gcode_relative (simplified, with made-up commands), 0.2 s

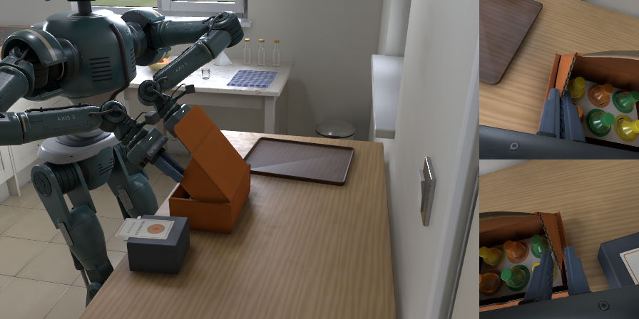R 476 -186 999, 72 25 -65, 31 -95 -2, 16. L 417 19 991, 73 23 -64, 32 -95 3, 2. Base. Camera 1161 -1043 1536, -47 78 -42, 86 51 -1

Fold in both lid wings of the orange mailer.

T1 G91 G1 X-4.1 Y-21.5 Z20.9 A-0.5 B0.6 C-0.2 S16.1
T2 G91 G1 X0.0 Y0.0 Z0.0 A0.0 B0.0 C0.0 S0.2
